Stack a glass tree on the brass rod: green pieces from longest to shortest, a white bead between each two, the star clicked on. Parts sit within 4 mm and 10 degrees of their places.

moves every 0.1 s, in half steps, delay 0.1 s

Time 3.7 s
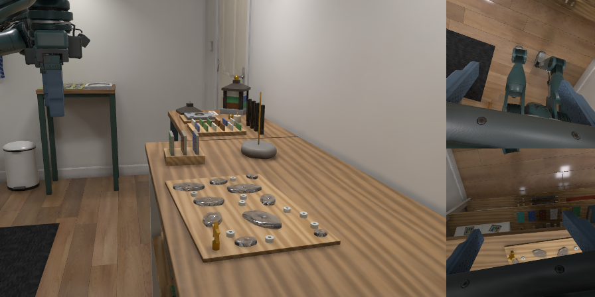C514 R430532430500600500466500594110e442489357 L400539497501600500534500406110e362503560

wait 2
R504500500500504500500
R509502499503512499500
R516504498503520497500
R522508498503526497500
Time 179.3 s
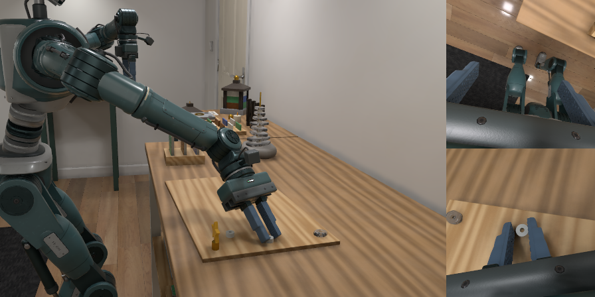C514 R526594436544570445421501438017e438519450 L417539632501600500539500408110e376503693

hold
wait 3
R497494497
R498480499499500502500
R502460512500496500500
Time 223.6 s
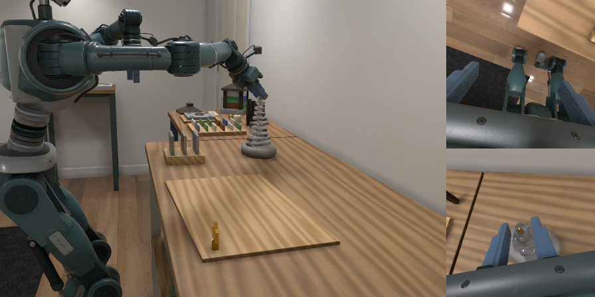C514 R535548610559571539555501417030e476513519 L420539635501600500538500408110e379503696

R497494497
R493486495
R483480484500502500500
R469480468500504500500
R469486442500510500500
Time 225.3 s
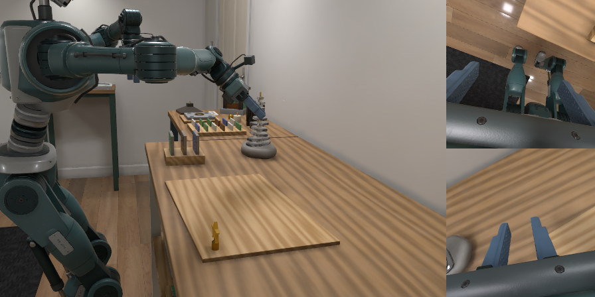C514 R530554543570571493490501401030e464514477 L420539635501600500538500408110e379503696

R485522386497538501500
R480522387498536499500
R478522388500536500500
R475522389500536500500
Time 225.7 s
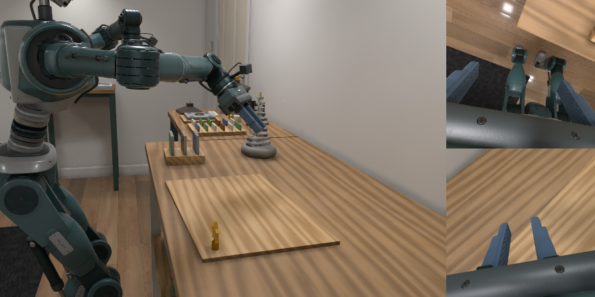C514 R527559519566571474463500407030e456516467 L420539635501600500538500408110e379503696

R471522389499538502500
R468522390499538502500
R467522394500536500500
R465522393498538499500
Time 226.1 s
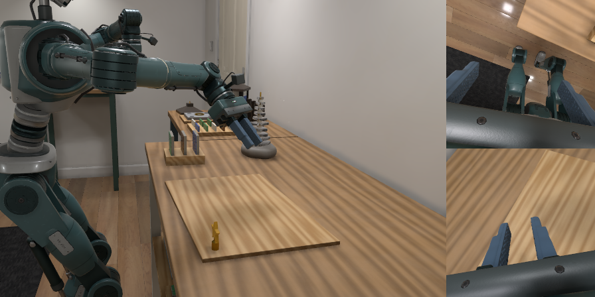C514 R521564495556571458439500421030e447517458 L420539635501600500538500408110e379503696

R460522394497538501500
R456522394499538502500
R454524398500538500500
R453524397500540500500
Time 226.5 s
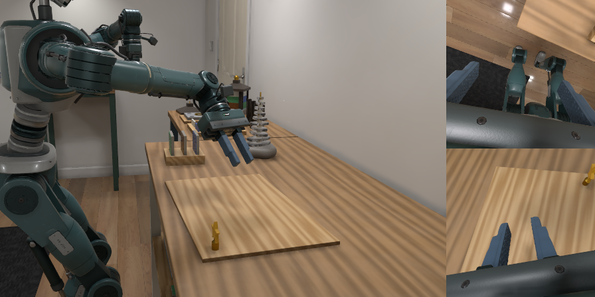C514 R512569473542571444420500440030e437517451 L420539635501600500538500408110e379503696

R451522401500538500500
R456522405500534500500
R461524414500526500500
R471524426498518499500
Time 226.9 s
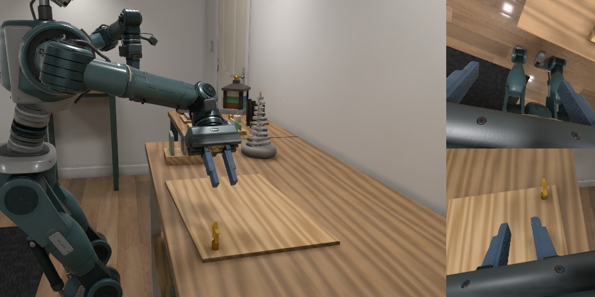C514 R502574451525571434406500465030e428516446 L420539635501600500538500408110e379503696

R480524436497512501500
R488522450499506502500
R491516464
R495510481
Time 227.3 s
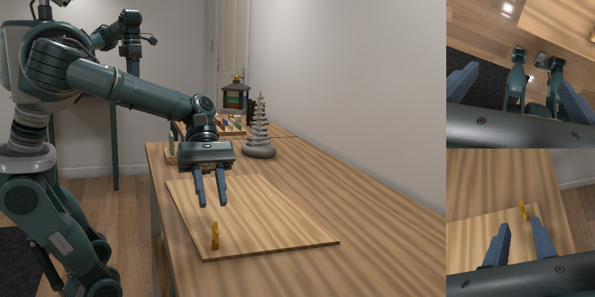C514 R497579437518571432403499474030e424515445 L420539635501600500538500408110e379503696

R499504493
hold
hold
hold
R501506496500500500491
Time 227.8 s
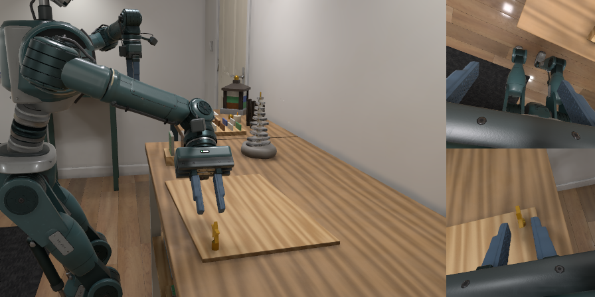C514 R497580434518571432403499474030e423514444 L420539635501600500538500408110e379503696

R503512488
R506522481500498500500
R508530475
R507530477501498498500
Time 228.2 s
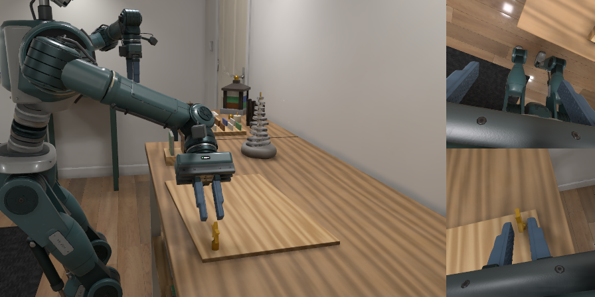C514 R498584431518571432404499473021e423514445 L420539635501600500538500407110e379503696

R505524483
R503518488500498500500
R504514491
R502508494
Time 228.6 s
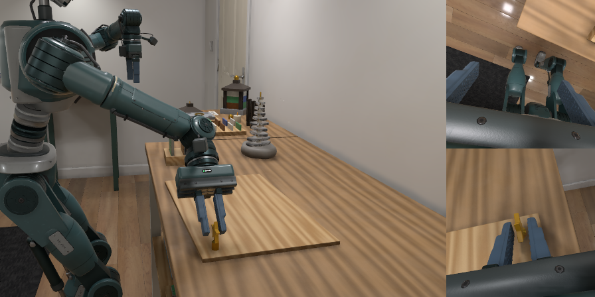C514 R499589428519571432404500473021e424515445 L420539635501600500538500407110e379503696

hold
hold
R500500500500500500479
hold
hold
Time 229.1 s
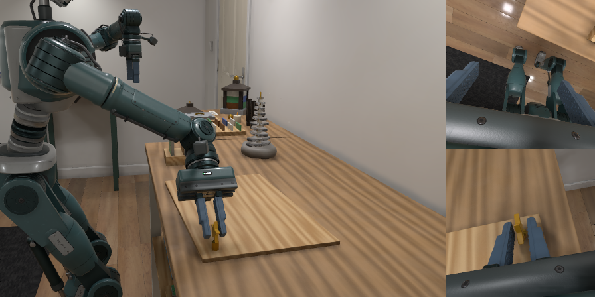C514 R499589427519571432404500472015e425515445 L420539635501600500538500408110e379503696

hold
hold
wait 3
R498490499
R500476500
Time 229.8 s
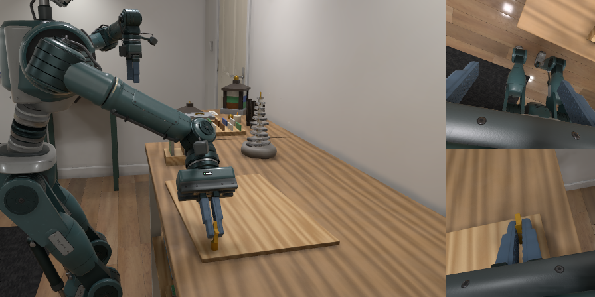C514 R499589427520571432404500472007e425515445 L420539635501600500538500408110e379503696

R502456505
R507442514500496500500
R523444535500486500500
R535456557500478500500
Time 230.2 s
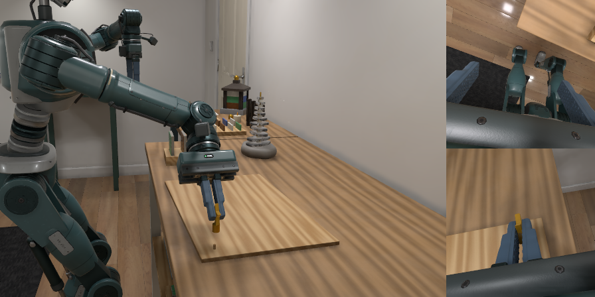C514 R501578431522571433405500468007e422514444 L420539635501600500538500408110e379503696

R548466579500472500500
R554468592500466500500
R553468599500464500500
R551468598500466500500
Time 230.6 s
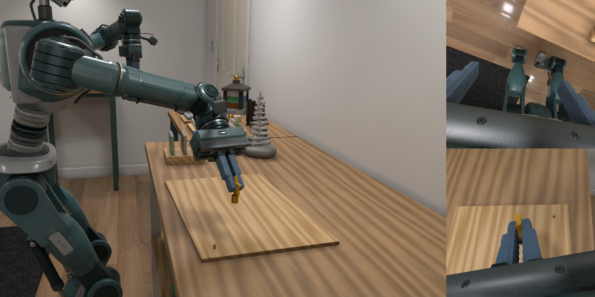C514 R510571447535571439414500450007e426515445 L420539635501600500538500408110e379503696

R551470600500466500500
R548470601501464498500
R543468603501464498500
R538468605500466500500
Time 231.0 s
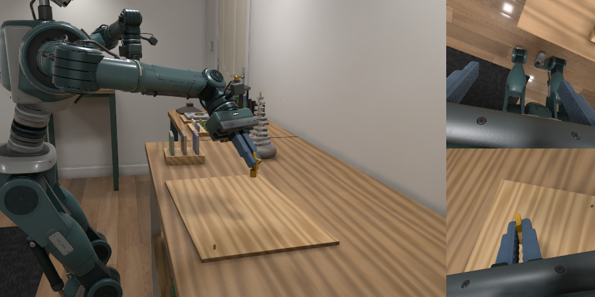C514 R520565468550571450429500429007e433516449 L420539635501600500538500407110e379503696

R535470607500466500500
R531470607500466500500
R525468609502466501500e543498528
R522470608502466501500e541494531
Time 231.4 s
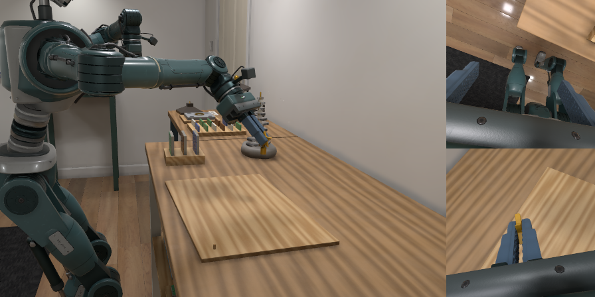C514 R528557494562571466452500412007e445518456 L420539635501600500538500408110e379503696

R519470609501466498500e541496533
R515472609500466500500e540498535
R509468611500466500500e538496534
R505468612500466500500
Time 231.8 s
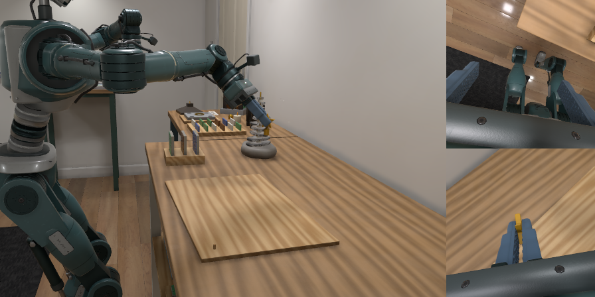C514 R531551515568571481473500404007e452517462 L420539635501600500538500407110e379503696

R501470612500466500500
R499470611502466501500
R495470610503466499500
R490468612503466499500
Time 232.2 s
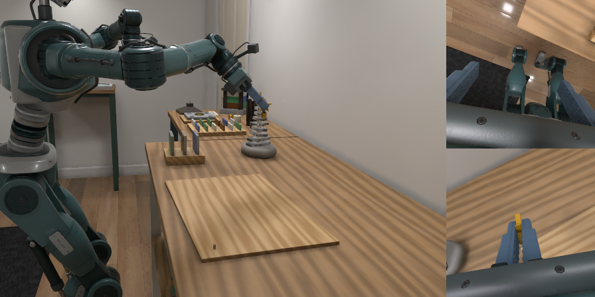C514 R531545539570571498498500400007e460516471 L420539635501600500538500408110e379503696

R484468610500466500500e530486549 Le500500500
R482470609500466500500e529480552
R481470608500466500500
R478470610500466500500
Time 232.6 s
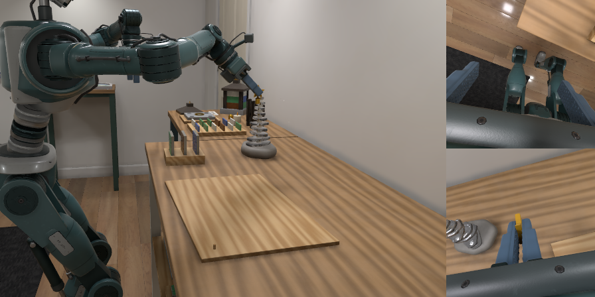C514 R528538562569571516523500403007e467514482 L420539635501600500538500408110e379503696

R479472612500468500500
R486478611503470499500
R495488610503472499500
R504498603500478500500
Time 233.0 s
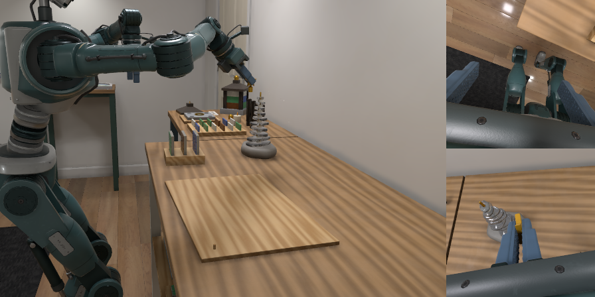C514 R524533586563571532545500411007e472512496 L420539635501600500538500408110e380503696

R506504587500484500500
R506508565500490500500
R506510543501494498500
R504510527
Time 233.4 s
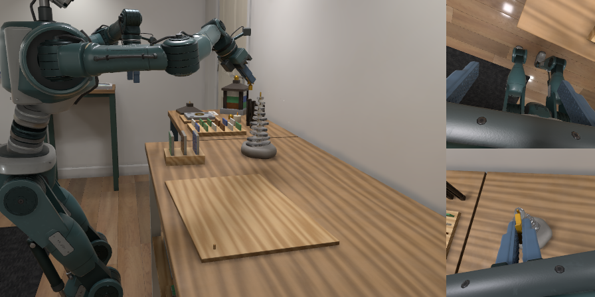C514 R526534603559571538554500416007e475512510 L420539635501600500538500407110e380503696

R502506512
R501502503
hold
hold
hold
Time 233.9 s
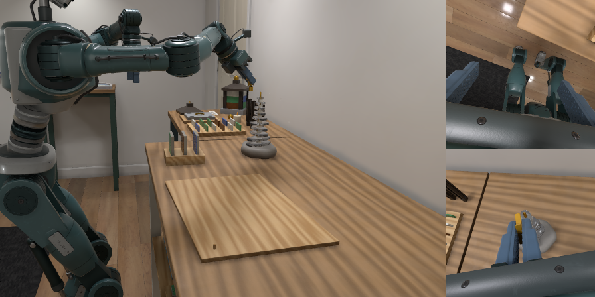C514 R526535606559571539555500416007e476512514 L420539635501600500538500407110e379503696

R504500501
R507500503
R511500504
R511500504
R509500506
